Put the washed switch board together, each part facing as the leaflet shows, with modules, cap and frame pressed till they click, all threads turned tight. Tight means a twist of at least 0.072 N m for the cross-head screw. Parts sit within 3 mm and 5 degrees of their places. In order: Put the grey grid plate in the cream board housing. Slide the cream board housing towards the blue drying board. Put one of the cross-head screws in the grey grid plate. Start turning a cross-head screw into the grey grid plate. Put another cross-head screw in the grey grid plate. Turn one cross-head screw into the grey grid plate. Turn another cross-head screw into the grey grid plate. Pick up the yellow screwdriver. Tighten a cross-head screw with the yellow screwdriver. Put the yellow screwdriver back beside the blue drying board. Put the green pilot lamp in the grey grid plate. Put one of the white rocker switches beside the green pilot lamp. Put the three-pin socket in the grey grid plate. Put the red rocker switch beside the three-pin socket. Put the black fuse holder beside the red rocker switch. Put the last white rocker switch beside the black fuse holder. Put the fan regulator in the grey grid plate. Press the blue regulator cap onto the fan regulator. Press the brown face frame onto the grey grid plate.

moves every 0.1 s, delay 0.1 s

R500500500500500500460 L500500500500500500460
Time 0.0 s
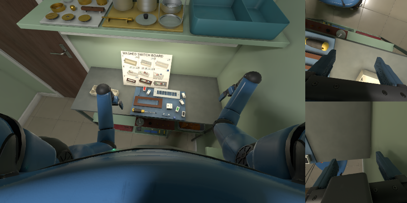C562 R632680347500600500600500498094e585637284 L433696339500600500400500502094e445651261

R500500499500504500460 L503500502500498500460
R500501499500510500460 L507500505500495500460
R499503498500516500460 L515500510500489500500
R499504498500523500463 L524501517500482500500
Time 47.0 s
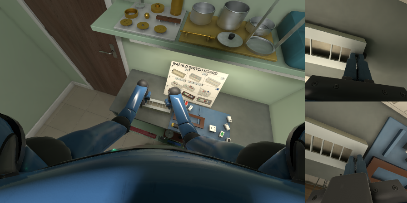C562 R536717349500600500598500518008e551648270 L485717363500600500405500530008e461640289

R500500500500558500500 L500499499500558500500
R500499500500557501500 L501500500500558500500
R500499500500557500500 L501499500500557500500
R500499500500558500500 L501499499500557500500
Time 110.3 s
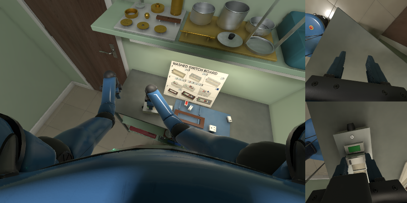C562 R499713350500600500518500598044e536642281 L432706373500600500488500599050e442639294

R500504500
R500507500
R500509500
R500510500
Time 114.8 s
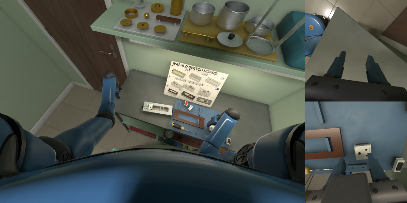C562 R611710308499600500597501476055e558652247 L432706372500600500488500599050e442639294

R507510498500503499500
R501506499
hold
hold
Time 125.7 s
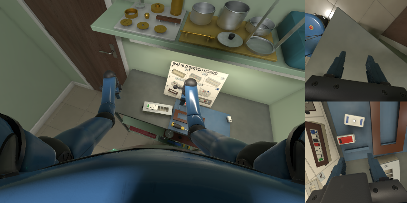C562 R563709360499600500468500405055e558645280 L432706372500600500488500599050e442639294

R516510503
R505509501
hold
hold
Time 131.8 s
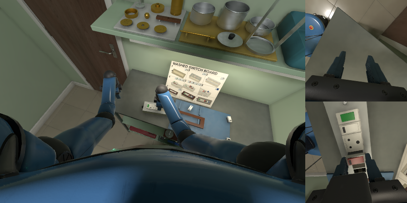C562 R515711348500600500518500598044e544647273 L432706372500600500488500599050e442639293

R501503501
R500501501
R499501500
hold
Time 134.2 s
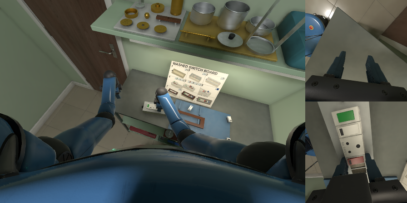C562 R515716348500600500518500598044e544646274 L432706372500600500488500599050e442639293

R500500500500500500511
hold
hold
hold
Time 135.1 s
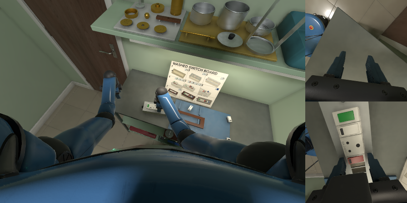C562 R515714348500600500518500598055e544646274 L432706372500600500488500599050e442639294

R527482485500501500500
R541488477500503500500
R551496472500503500500
R556500470500503500500
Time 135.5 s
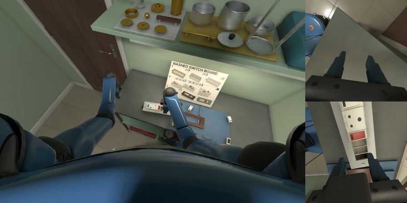C562 R530708340500600500521500598055e549649265 L432706372500600500488500599050e442638293

R557501470499504499500
R556501471499503499500
R555500471500503499500
R555500470500504499500
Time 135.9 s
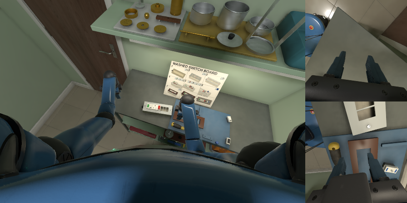C562 R554708328500600500525500597055e555652249 L432706372500600500488500599050e442639294

R556501469500503499500
R557501469500503499500
R557500470499504499500
R556500471499503499500
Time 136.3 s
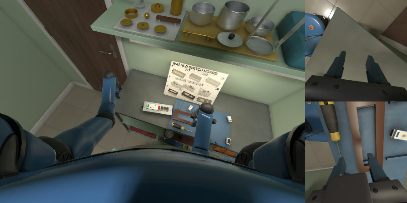C562 R579708314500600501530500595055e554652239 L432706373500600500488500599050e442639294

R556501470499503499500
R556500470500503499500
R556500470500503499500
R557500470499504499500
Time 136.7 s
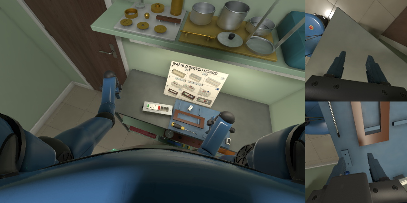C562 R604708301499600501535499594055e552652239 L432706372500600500488500599050e442639293

R557500470499504499500
R554500472499503499500
R549501474499503499500
R540504479
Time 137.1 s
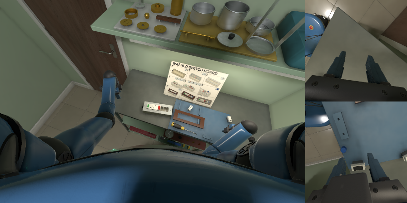C562 R627708289499600500540500592055e558652246 L432706372500600500488500599050e442639294

R530508484500501499500
R517510491500501499500
R506510496
R501506499
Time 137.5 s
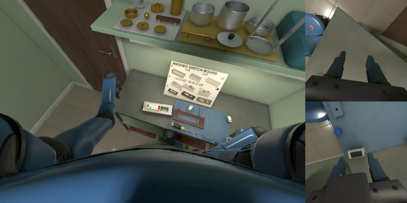C562 R638712283500600500542500591055e566652249 L432706372500600500488500599050e442639294

hold
hold
hold
R501503500
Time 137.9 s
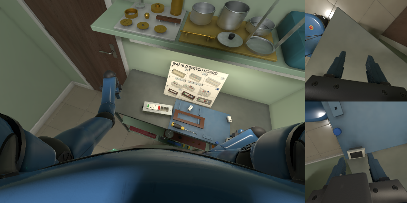C562 R638713283500600500542500591055e566651249 L432706372500600500488500599050e442639294

R501507501
R501511501
R500513501
R500511500
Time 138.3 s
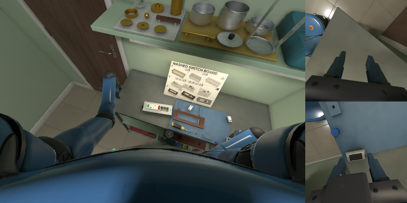C562 R638717283500600500542500591055e566651249 L432706372500600500488500599050e442639294

R500507500
hold
hold
hold
R500500499500500500475
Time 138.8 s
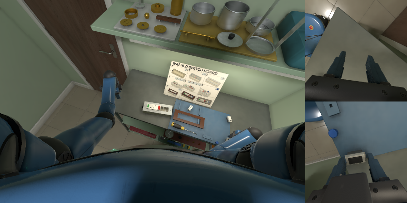C562 R639720283500600500542500591055e567651249 L432706372500600500488500599050e442639294

hold
hold
hold
hold
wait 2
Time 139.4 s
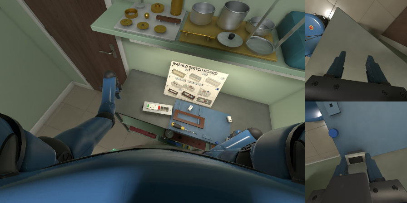C562 R639720283500600500542500591044e567651249 L432706372500600500488500599050e442639294

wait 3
R500493500
R499485501
R495473503
R488465506500499500500
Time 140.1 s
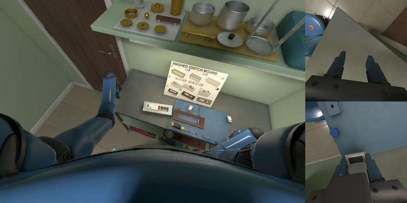C562 R638716283501600500542500591044e566651249 L432706372500600500488500599050e442639294

R471473515500498501500
R454486524499497501500
R446495529500497500500
R445499530500497501500
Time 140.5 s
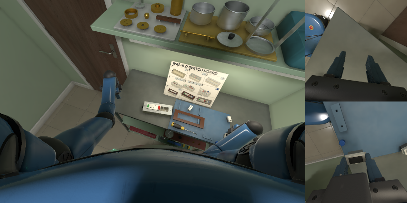C562 R626705290501600499539500592044e559652246 L432706373500600500488500599050e442639294

R445501529500496501500
R445501529501496501500
R445500530501497501500
R445500530501497501500
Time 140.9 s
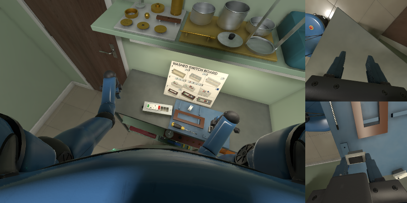C562 R599705305501600499534500594044e553652239 L432706372500600500488500599050e442639294

R445501530501496501500
R445500530500496501500
R445500530500497501500
R445500530501497501500
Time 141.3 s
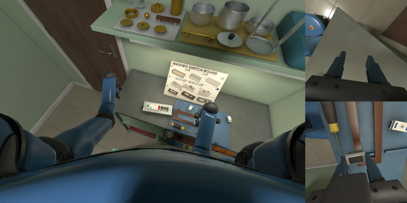C562 R578705316501600499529500596044e554652240 L432706373500600500488500599050e442639294

R444500530501497501500
R444500530500497501500
R445500530500496501500
R446500530500496501500
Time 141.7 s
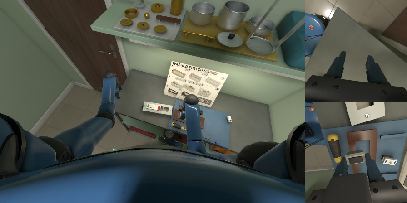C562 R554705329501600500525500597044e555652250 L432706372500600500488500599050e442639294

R448500528500497501500
R452500526500497501500
R460500522
R469500517501498501500
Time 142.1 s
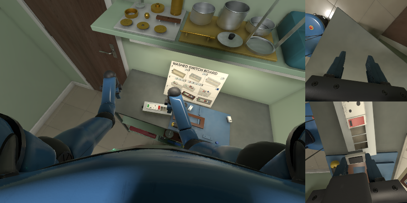C562 R531705341501600499519501598044e550650264 L432706372500600500488500599050e442639293

R480502510
R489504505
hold
hold
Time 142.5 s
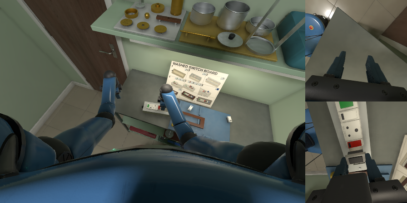C562 R521706346500600500518500598044e547648271 L432706372500600500488500599050e442639293

hold
R500505500
R499510500
R499510500
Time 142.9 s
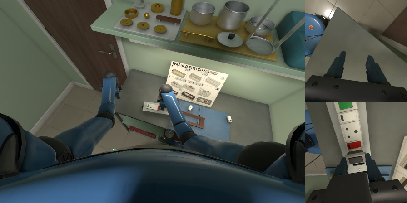C562 R521707347500600500518500598044e546648271 L432706372500600500488500599050e442639294

R500508500
R501506500
R501503501
R500501501
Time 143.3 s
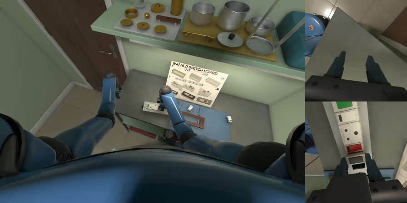C562 R521711347500600500518500598044e546648271 L432706372500600500488500599050e442639293

R499501500
hold
R499500499
R500501499
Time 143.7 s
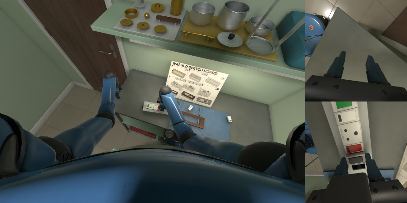C562 R521712347500600500518500598044e546647271 L432706372500600500488500599050e442639294

R500502499
R501501499
hold
hold
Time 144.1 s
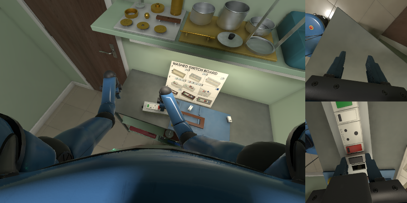C562 R521712347500600500518500598044e546648271 L432706372500600500488500599050e442639294

R500504500
R500508500
R500509500
R500509500
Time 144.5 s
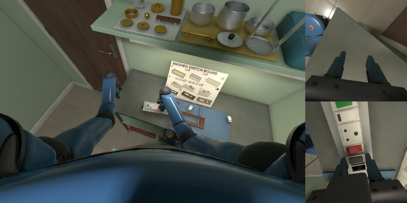C562 R521714347500600500518500598044e546647272 L432706373500600500488500599050e442639294

R500510500
R500512500
R500510500
R500509500
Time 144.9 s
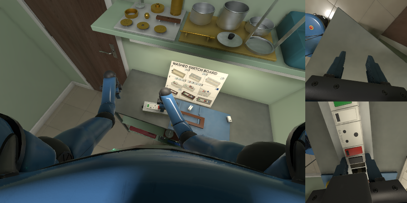C562 R521716348500600500518500598044e546647273 L432706373500600500488500599050e442639294

R500506500
R500502499
R500501499
hold
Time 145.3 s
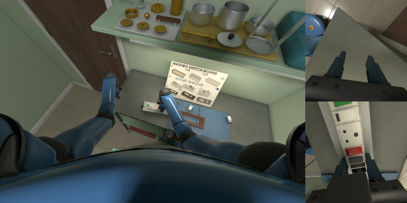C562 R521716347500600500518500598044e546647272 L432706373500600500488500599050e442639294

hold
R500499499
hold
hold
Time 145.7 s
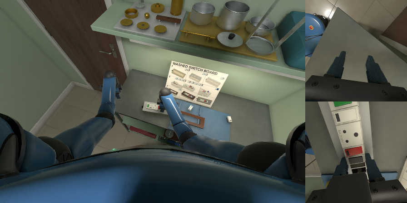C562 R521716347500600500518500598044e546647271 L432706373500600500488500599050e442639294

hold
R500499500500500500511
hold
hold
hold
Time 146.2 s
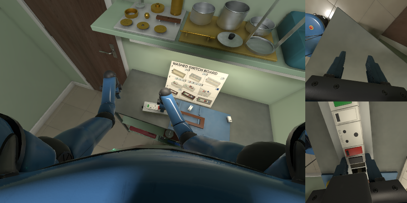C562 R521716346500600500518500598044e546647271 L432706372500600500488500599050e442639293

R500500500
hold
hold
R500494500
R502488500
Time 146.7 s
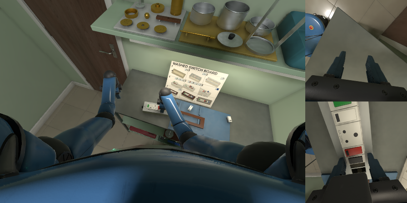C562 R521716347500600500518500598055e546647271 L432706372500600500488500599050e442639293

R514484498500499500500
R528482495
R544488493500499500500
R555496491500498500500
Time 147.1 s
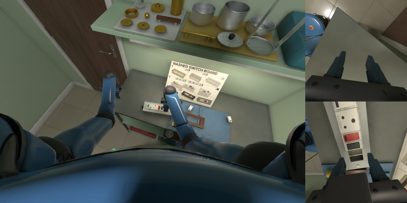C562 R530709345500600500517500599055e549648268 L433706372500600500488500599050e442639293

R560500490500498500500
R561500490500498499500
R561500490500498499500
R560501490500498499500
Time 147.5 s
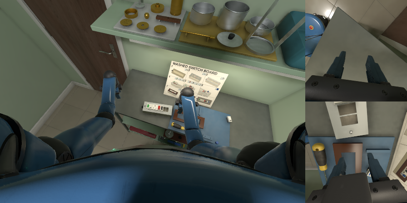C562 R556708341500600500514500599055e555650262 L432706372500600500488500599050e442639294

R560501490499498499500
R561500491500498499500
R562500491500498499500
R562500490
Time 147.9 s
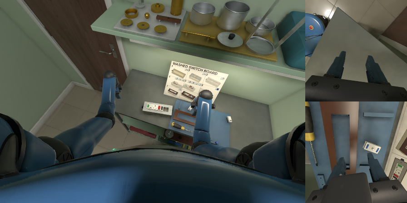C562 R583708337499600500511500599055e560651260 L432706372500600500488500599050e442639294

R561500491500498499500
R561500491
R561500490500498499500
R562499491500498499500
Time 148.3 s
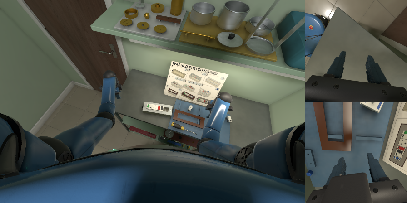C562 R610709332500600500508500600055e567649264 L432706372500600500488500599050e442639294

R562499491500498499500
R561499491500498499500
R558500491
R553501492500499499500
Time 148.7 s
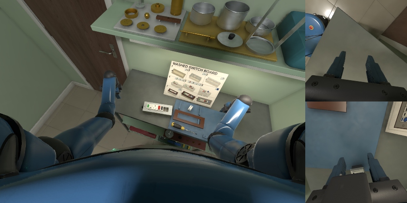C562 R637708328500600500505500600055e580645270 L432706372500600500488500599050e442639294

R542504494500498499500
R530508495
R516510497
R506509499
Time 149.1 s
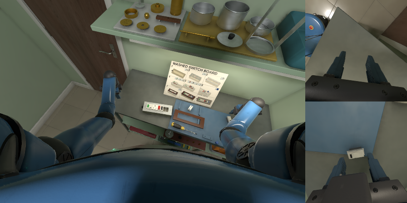C562 R653711325500600500503500600055e592639275 L432706372500600500488500599050e442639293

R501505500
hold
hold
hold
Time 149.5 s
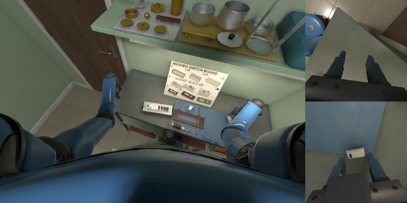C562 R654713325500600500503500600055e594637275 L432706372500600500488500599050e442639294

R500503500
R499507500500499500500
R499511500
R499513500500499500500
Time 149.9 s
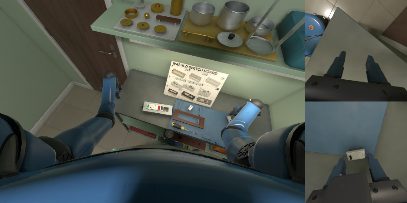C562 R654716325500600500502500600055e594637276 L432706372500600500488500599050e442639294

R499511500
R500507500
hold
hold
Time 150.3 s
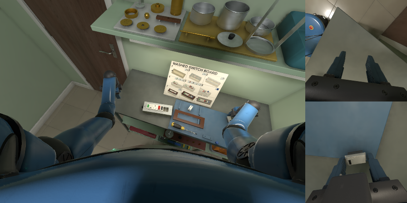C562 R653720325500600500502500600055e595636277 L432706372500600500488500599050e442639293

hold
R500500500500500500475
R500500500
hold
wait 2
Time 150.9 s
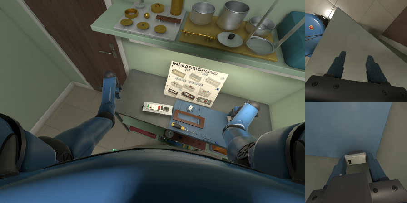C562 R654720325500600500502500600045e595636277 L432706372500600500488500599050e442639294

hold
hold
hold
R500494500
R499485500
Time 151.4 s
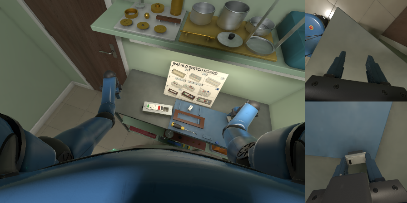C562 R653719325500600500502500600044e595636276 L432706372500600500488500599050e442639294

R496473500
R489466502
R470473505500501501500
R451484507499502501500
